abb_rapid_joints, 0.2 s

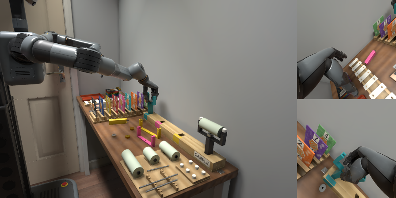R joints 65 57 -79 91 51 -46 50, 696 -179 128, 2 -5 -100, 97 24 1, 26, tips 17 25 124, 25 68 125, 6 68 125, -13 40 67. L joints 62 94 -69 106 -99 43 -152, 559 290 208, 0 0 -100, -99 12 0, 96, tips 17 13 122, 29 -106 123, 6 -107 125, -18 -107 121. Torso joints 691. Base. Camera 200 -1204 476, 41 87 -29, 91 -42 2
T_ROB_R: MoveAbsJ [65.4,57.1,-78.7,91.1,51.3,-45.6,49.7], vmax, fine, tool0;
T_ROB_R: g_MoveTo 26.3;
T_ROB_R: Set_thumb [17.0,25.3,123.8];
T_ROB_R: Set_index [25.5,68.3,124.7];
T_ROB_R: Set_middle [5.6,68.1,124.6];
T_ROB_R: Set_ring [-13.1,40.4,66.5];
T_ROB_L: MoveAbsJ [61.9,94.1,-68.8,106.4,-99.1,43.5,-152.0], vmax, fine, tool0;
T_ROB_L: g_MoveTo 96.0;
T_ROB_L: Set_thumb [16.9,12.6,122.0];
T_ROB_L: Set_index [29.1,-106.0,123.5];
T_ROB_L: Set_middle [5.6,-106.9,124.6];
T_ROB_L: Set_ring [-18.0,-107.0,121.0];
Set_torso [691.3];
Set_base [0.0,0.0,0.0];

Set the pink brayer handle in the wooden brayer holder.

T_ROB_R: MoveAbsJ [65.5,57.3,-78.6,91.3,51.5,-45.8,49.6], vmax, fine, tool0;
T_ROB_R: g_MoveTo 27.1;
T_ROB_R: Set_thumb [17.1,23.9,123.8];
T_ROB_R: Set_index [25.5,69.8,124.6];
T_ROB_R: Set_middle [5.6,69.5,124.6];
T_ROB_R: Set_ring [-13.4,40.4,66.6];
